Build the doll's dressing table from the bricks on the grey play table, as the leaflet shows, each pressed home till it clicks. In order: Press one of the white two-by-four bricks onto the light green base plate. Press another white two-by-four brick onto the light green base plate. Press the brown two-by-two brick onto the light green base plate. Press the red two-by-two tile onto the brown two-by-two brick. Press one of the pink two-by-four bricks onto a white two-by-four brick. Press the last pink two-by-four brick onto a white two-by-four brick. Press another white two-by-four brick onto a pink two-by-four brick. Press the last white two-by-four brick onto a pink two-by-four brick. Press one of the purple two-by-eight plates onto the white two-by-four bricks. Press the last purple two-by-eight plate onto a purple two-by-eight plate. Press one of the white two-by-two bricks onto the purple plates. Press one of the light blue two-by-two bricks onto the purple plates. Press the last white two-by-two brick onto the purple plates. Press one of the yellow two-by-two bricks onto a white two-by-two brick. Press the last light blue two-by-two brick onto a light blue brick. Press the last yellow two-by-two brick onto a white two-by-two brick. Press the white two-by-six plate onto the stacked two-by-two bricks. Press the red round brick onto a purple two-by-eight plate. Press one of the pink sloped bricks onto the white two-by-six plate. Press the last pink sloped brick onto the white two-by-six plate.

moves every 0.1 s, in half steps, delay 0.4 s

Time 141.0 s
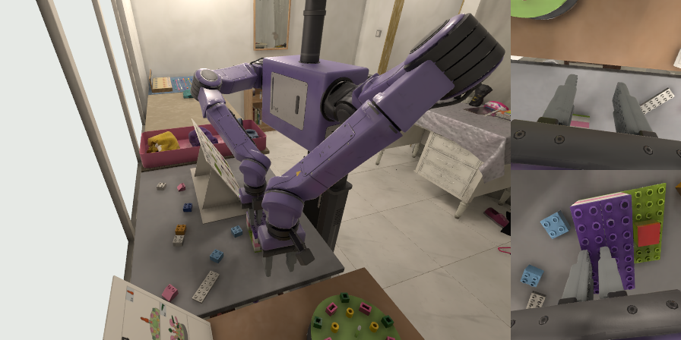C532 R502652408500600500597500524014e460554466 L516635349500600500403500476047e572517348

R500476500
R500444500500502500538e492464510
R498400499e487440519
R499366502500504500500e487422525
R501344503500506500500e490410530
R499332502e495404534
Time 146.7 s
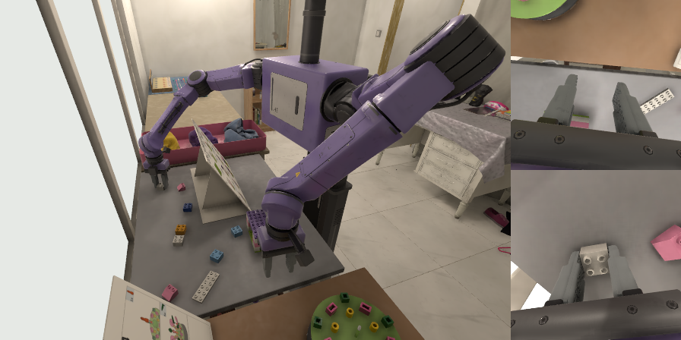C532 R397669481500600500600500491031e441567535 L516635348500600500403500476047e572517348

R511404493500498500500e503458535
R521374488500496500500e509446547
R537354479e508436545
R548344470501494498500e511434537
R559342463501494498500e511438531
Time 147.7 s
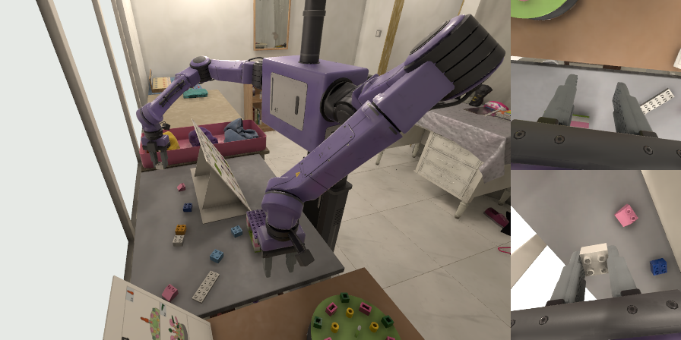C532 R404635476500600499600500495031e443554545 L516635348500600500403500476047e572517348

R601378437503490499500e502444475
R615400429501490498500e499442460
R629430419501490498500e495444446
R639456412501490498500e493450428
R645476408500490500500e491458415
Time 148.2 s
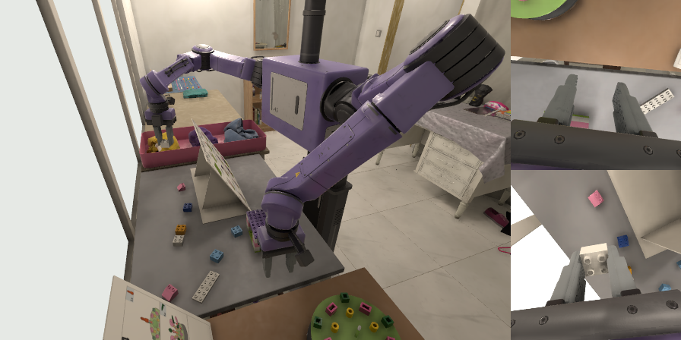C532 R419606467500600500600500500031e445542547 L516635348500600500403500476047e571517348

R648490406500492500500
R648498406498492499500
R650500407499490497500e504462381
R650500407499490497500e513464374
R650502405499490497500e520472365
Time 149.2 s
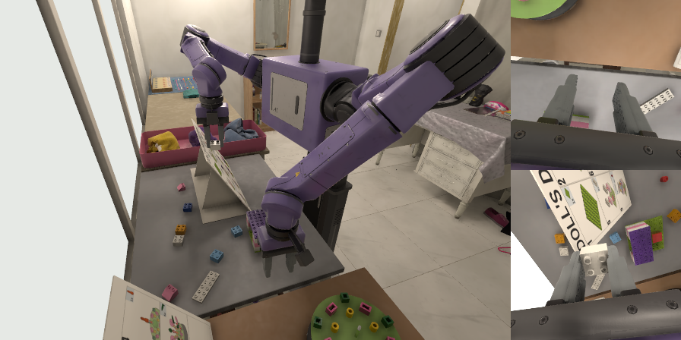C532 R473594433500600500599500513031e445524513 L516635348500600500403500476047e572517348

R567624459498492499500e520562410
R540648475498492499500e509578429
R521662488498492499500e502590444
R510668495e501596454
R504664499498494499500e503598461
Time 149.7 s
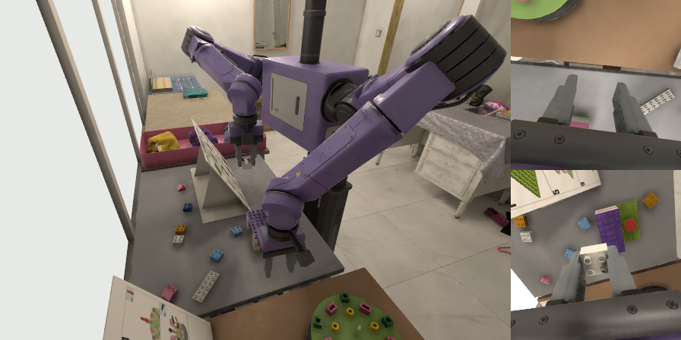C532 R496604417500600501598500518031e453524487 L516635348500600500403500476047e572517348

R502642501e503584472
R500614500498496499500e505570479
R500574500e504546487
hold
hold
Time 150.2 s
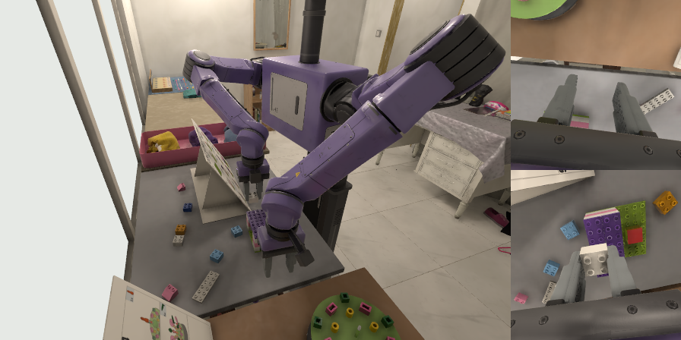C532 R500635415500600501597500523031e454541475 L516635348500600500403500476047e572517348

hold
hold
hold
R499506502
R499512502
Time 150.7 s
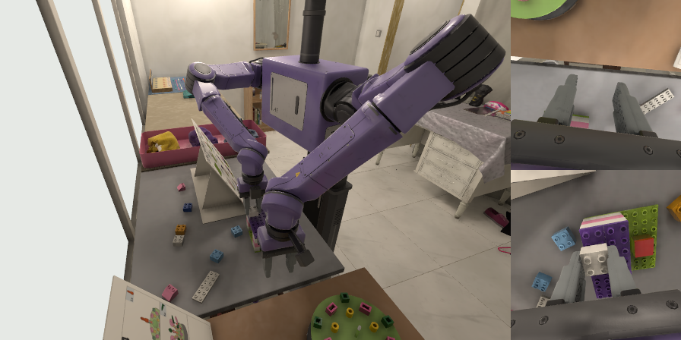C532 R500647415500600500597500524031e455550472 L516635348500600500403500476047e572517348

R499514502
R499514502
R500512500
R500512500
R500514500
R500514500
R500516500
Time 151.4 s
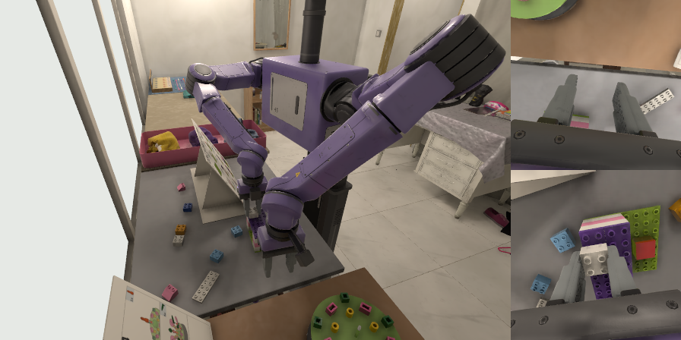C532 R500649415500600500597500524031e455551472 L516635348500600500403500476047e572517348

R500520500
hold
hold
R500510500
R500504500
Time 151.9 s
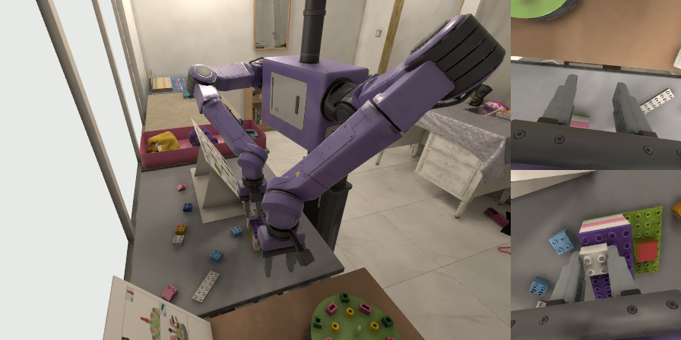C532 R500651415500600500597500524031e456552471 L516635349500600500403500476047e572517348

hold
hold
hold
R500500500
hold
hold
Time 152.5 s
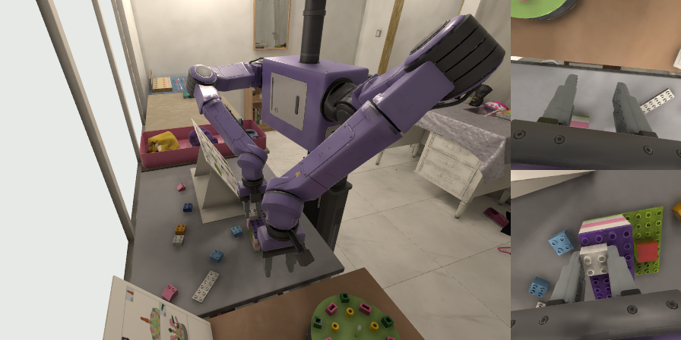C532 R500651415500600500597500524031e456552471 L516635348500600500403500476047e572517348

hold
R500500500500500500510
R500500500500500500509
R500498500 L499500502500500500505
R500482500 L493504515498492499500
R499458502 L483510530498480499500
R499422502e489452520 L470518557496458499500
R499388504500500500508e489434526 L455524582494440498500
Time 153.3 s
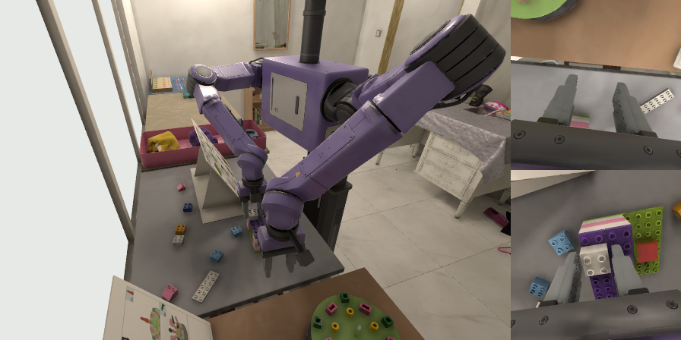C532 R500651415500600500597500524040e456552471 L516635348500600500403500476047e572517348

R492368510e485424539 L447530600493422496500
R485360520 L446532610491412495500
R472370533 L447534613492406493500
R461384546e476430578 L450532612494404494500e357504593
R447402562e467444597 L452532611494402492500
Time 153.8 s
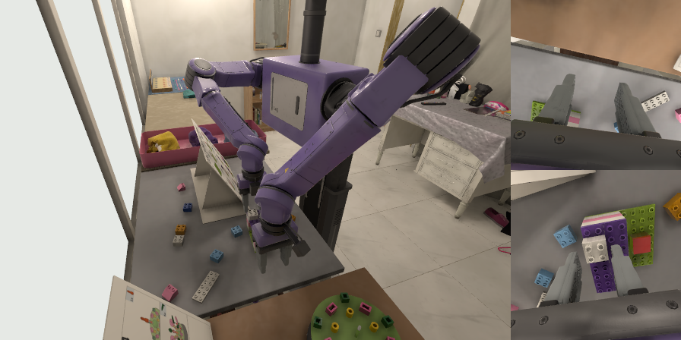C532 R500641415500600500597500524044e455546473 L512637355501600498409500459052e561514351

R433416579e463456616 L452532606496402492500
R417428595e462466637 L451532608497402491500
R407440608e467476654 L450532610499402489500
R400446616e476488665 L448532616501404490500
R398450620e487498671 L448534617501404490500
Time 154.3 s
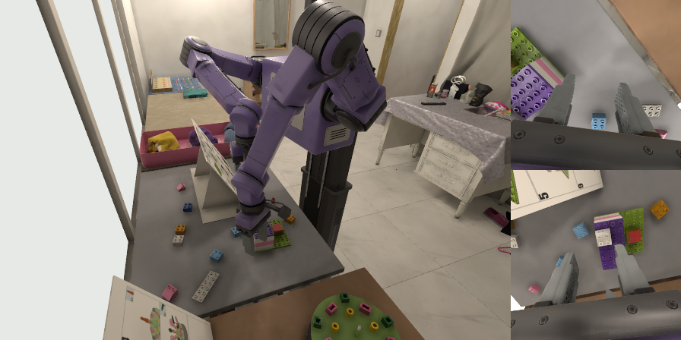C532 R495616422500600499597500524048e450530486 L502644376508600495450500414052e529512368

R398450622e501506673 L447536613503414491500
R398450622e514516671 L451536602503424492500
R398452622e528524666 L464538576504446495500
R396452621e538534656 L478538547503466499500
R399452618e545542642 L489530521
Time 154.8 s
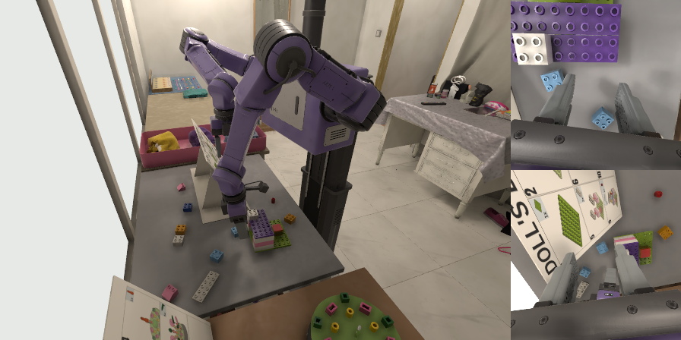C532 R477604442500600499597500524048e444526516 L492650398517599502514500401052e513519382

R405454613
R418462599 L499508502
R433470579
R455480552
L501500498
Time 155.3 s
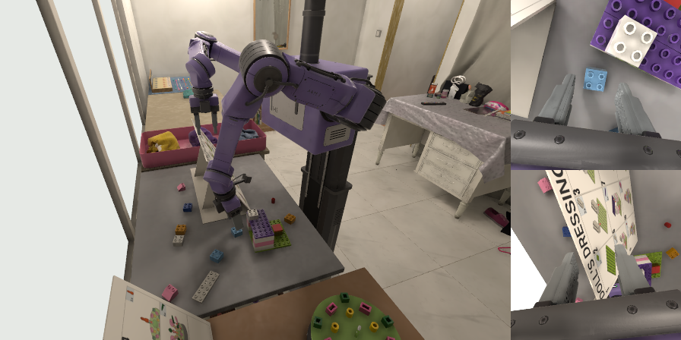C532 R456594465500600499597500524048e449531549 L485658413518598510549500413052e506528389

R490496511
hold
hold
hold
L502508501
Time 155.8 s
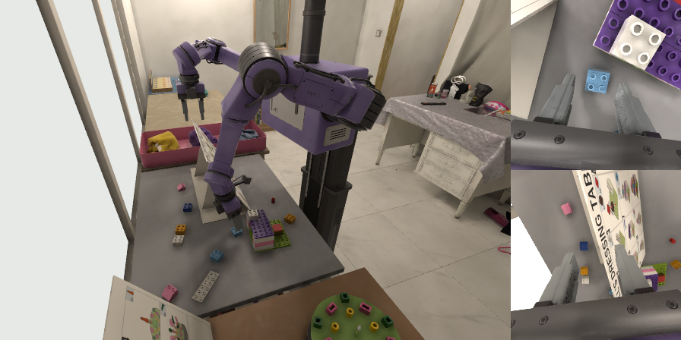C532 R444588480500600499597500524048e456537563 L485659413518598510549500413052e506528390

L503520499
L503534499
L503544499
L503544499
L502538501
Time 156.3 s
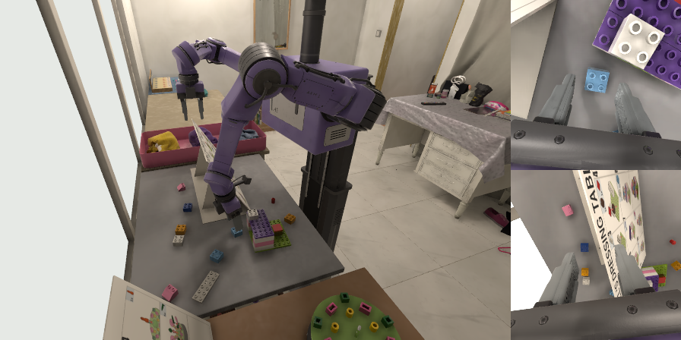C532 R444588480500600500597500524048e456537563 L485659413518598510549500413052e506529390

L500524500
hold
hold
hold
hold
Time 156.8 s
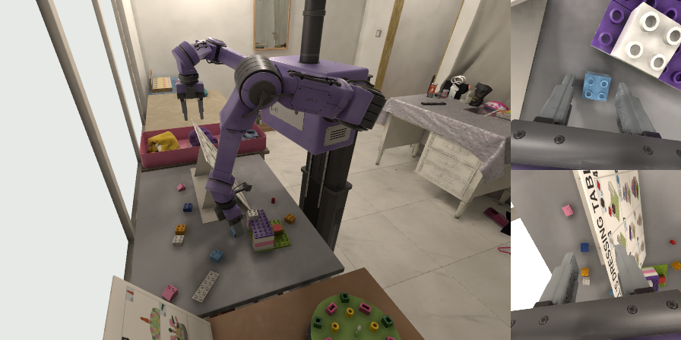C532 R444588480500600500597500524048e456537563 L485666412518598510549500413052e503535390

L500500500500500500460
L500500500500500500460
L500500500500500500460
L500500500500500500469
hold
hold
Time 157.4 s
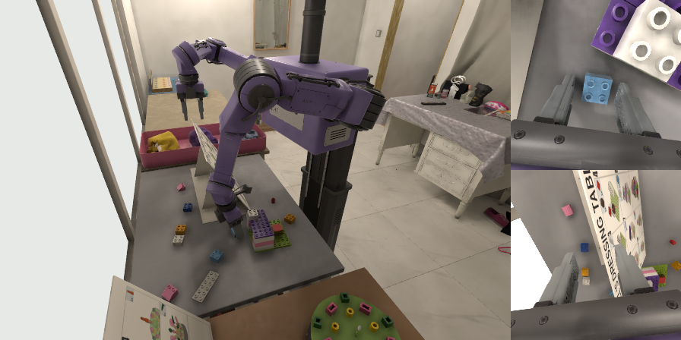C532 R444588480500600500597500524048e456537563 L486668413518598510549500413052e503536391

L500488500
L500468500
L501444498500516500500
L503426499500542500500
L503418497500570500500
L506418496501588498500
L506420494499598497500e528446491
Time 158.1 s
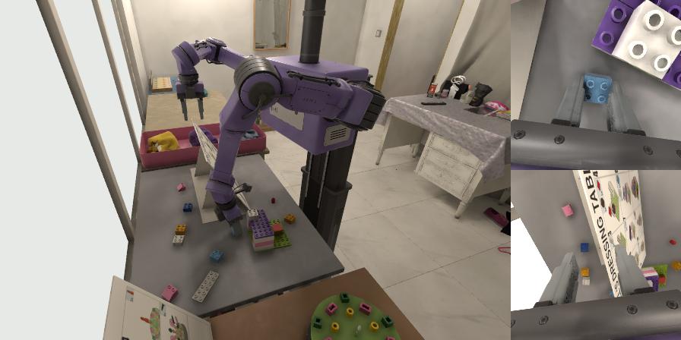C532 R444588480500600500597500524048e456537563 L485665412518598510549500413030e503535391

L509424492499600497500
L511428491498602499500
L518430491500602500500
L524438491500598500500
L533448490501592498500
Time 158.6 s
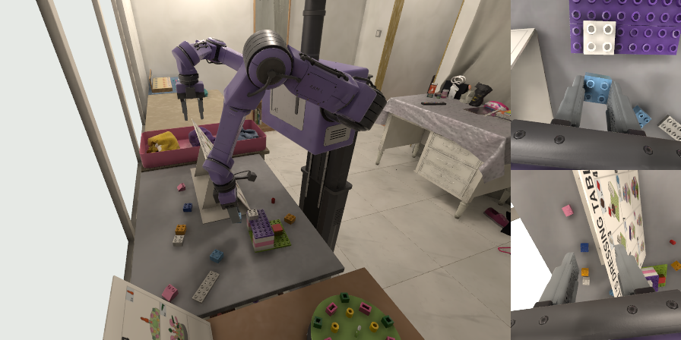C532 R444588480500600500597500524048e456537563 L486650412521598500501500400030e508523390

L542464489499588497500e534466486
L551480488498586499500e530472487
L558498486500586500500
L560514486500582500500
L547528491500570500500
